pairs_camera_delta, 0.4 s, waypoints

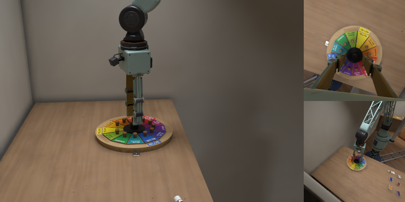R -63 46 1293, -1 94 35, -33 -34 88, 70. Base. Camera 577, 0 -94 -35

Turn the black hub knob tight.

position x=+35 y=-75 z=-32 rotation rx=+0.0 ry=-0.8 rz=-0.7 | base forward=+0 left=+0 turn_left=+0.0
